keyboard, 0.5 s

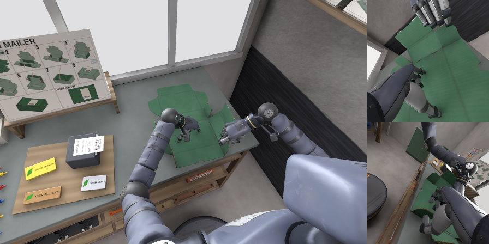R 250 742 427, -15 99 -4, -95 -16 -28, 21, tips 17 21 106, 17 72 107, 6 43 74, -10 41 66, -21 39 59. L 84 798 501, -1 100 0, -85 -1 -53, 72, tips 15 12 122, 15 -107 123, 6 -43 74, -10 -40 66, -22 -39 59. Base. Camera 810, 6 81 59, 100 -7 0

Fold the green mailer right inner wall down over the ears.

R> f13 x8 thumb 0 5 -1 index 1 -6 -1 middle 0 0 -1 ring 0 -1 -1 little 0 1 -1 L> f2 x3
